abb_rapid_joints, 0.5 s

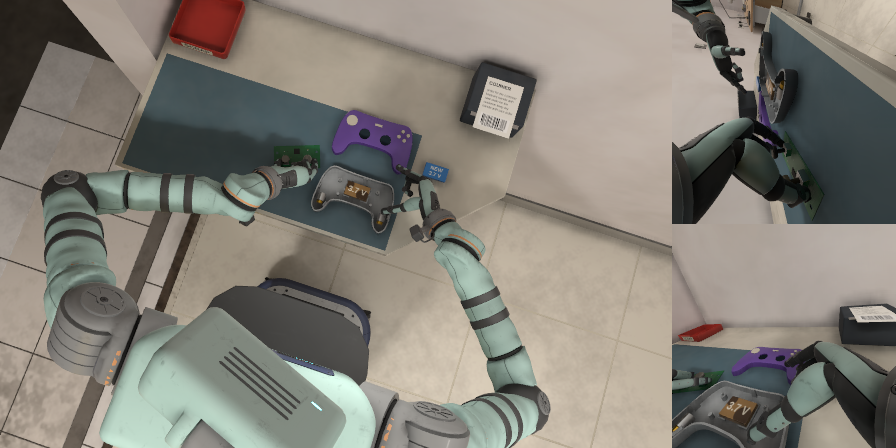R joints 14 42 -33 110 57 -38 69, 437 -104 57, 1 80 -60, 100 -3 -1, 59, tips 13 -11 103, 13 85 105, 5 37 63. L joints 38 47 -69 116 19 -58 26, 435 104 14, 60 22 -77, -34 94 0, 41, tips 11 -4 104, 12 -76 105, 5 -38 52. Torso joints 343. Base. Camera 149 -66 1204, 16 4 -99, 31 -95 1
T_ROB_R: MoveAbsJ [14.0,42.2,-33.1,110.0,57.3,-37.8,69.0], vmax, fine, tool0;
T_ROB_R: g_MoveTo 58.8;
T_ROB_R: Set_thumb [13.1,-10.7,103.2];
T_ROB_R: Set_index [13.2,84.9,105.2];
T_ROB_R: Set_middle [5.0,36.5,62.5];
T_ROB_L: MoveAbsJ [37.8,47.5,-68.9,115.7,19.1,-57.8,25.6], vmax, fine, tool0;
T_ROB_L: g_MoveTo 40.5;
T_ROB_L: Set_thumb [11.0,-3.9,104.4];
T_ROB_L: Set_index [11.8,-76.3,105.3];
T_ROB_L: Set_middle [5.2,-37.8,52.3];
Set_torso [342.9];
Set_base [0.0,0.0,0.0];

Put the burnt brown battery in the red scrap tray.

T_ROB_R: MoveAbsJ [11.4,35.6,-33.8,111.1,49.4,-40.8,72.0], vmax, fine, tool0;
T_ROB_R: g_MoveTo 59.3;
T_ROB_R: Set_thumb [13.0,-11.3,103.2];
T_ROB_R: Set_index [13.2,88.2,103.5];
T_ROB_R: Set_middle [5.1,36.4,62.1];
T_ROB_L: MoveAbsJ [39.8,47.3,-65.5,120.7,26.5,-66.5,30.1], vmax, fine, tool0;
T_ROB_L: g_MoveTo 52.2;
T_ROB_L: Set_thumb [12.0,4.1,104.4];
T_ROB_L: Set_index [12.3,-82.9,105.3];
T_ROB_L: Set_middle [5.2,-37.2,60.2];
Set_base [0.1,0.0,0.0];
